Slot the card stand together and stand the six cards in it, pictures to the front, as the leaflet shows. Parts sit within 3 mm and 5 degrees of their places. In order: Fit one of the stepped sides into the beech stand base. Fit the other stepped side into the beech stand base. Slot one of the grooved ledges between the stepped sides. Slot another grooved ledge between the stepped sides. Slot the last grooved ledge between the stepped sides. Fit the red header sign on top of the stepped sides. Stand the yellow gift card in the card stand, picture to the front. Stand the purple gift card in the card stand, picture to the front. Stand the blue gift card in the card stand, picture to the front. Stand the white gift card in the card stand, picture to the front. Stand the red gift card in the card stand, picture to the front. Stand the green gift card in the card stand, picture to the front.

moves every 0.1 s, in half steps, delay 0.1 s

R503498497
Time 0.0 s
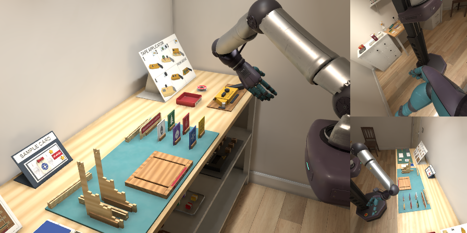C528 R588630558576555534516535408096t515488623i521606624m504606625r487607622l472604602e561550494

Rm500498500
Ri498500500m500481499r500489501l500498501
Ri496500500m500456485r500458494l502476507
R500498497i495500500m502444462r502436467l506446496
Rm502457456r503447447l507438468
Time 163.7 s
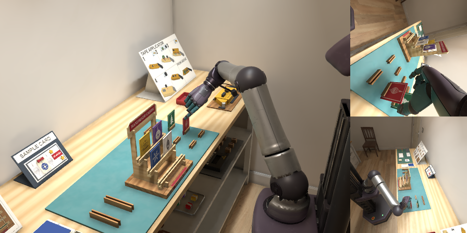C528 R511671577450582526454500411052t515501624i515593625m506543574r490540566l479539560e557606506

R482530508
hold
hold
hold
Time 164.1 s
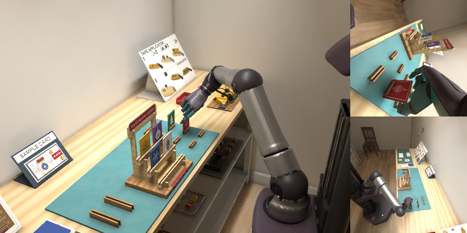C528 R508677579450583526454500411052t515501624i515593625m506543574r490540566l479539560e555608508

Rt500505500i501494500
Rt500512500i501488500
Ri500488500
Rt500511500i500494500
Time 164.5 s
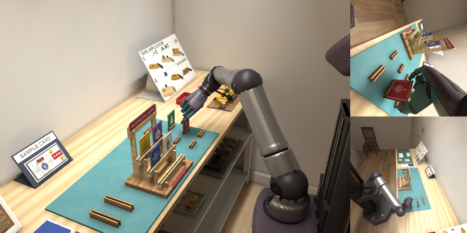C528 R508677579450582526454500411042t515507625i515585625m506543574r490540566l479539560e555608508

Rt500501500i500497500
Rt500502500i501495500m500500498r500500498l500500498
Rm500500497r500500497
Rt500503500m500500497l500500497
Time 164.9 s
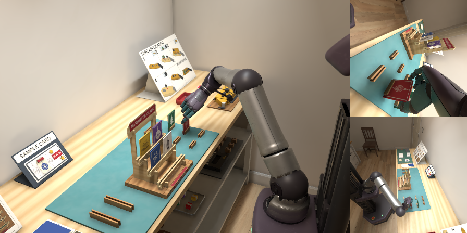C528 R508677579450582526454500411041t515507625i515584625m506543573r490540565l479539559e555608508

Rt500504500m500500497r500500497
hold
Ri500496500m500500498r500501498l501501498
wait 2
R501476499
R502454491
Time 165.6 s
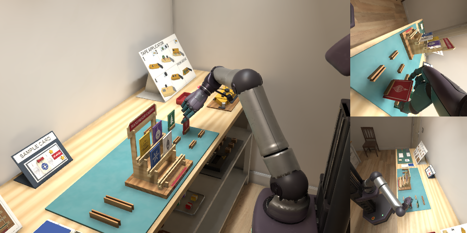C528 R508677579450582526454500411041t515507624i515584625m506543569r491541561l479540555e555608508

R507440463
R511440429e514448429
R514446396e520434402
R516452376
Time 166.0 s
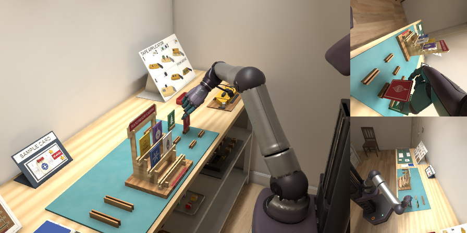C528 R508670575450582526454500411041t515507624i515584625m506543569r491541561l479540555e557604503

R517456366
R514460361
R506464358
R496468357
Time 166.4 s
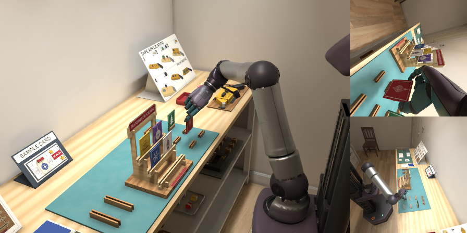C528 R511662555449582526454500411041t515507624i515584625m506543569r491541561l479540555e563593485

R487474358
R480478359
R476482358
R472484360500500500500
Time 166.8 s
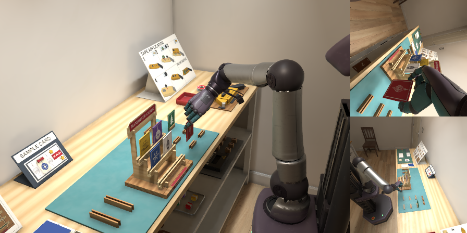C528 R509658532450582526454500411041t515507624i515584625m506543569r491541561l479540555e574587467

R466490360
R459494364
R447502369
R436506375
